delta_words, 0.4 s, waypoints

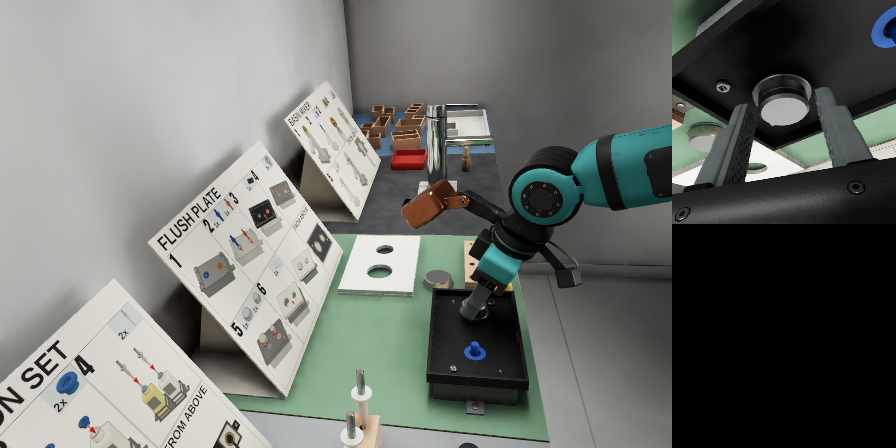R 168 471 624, -33 92 22, -55 0 -83, 46. Camera 552, -5 45 89, 99 10 0

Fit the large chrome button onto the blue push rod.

R left 11 up 22 away 71 cw 4
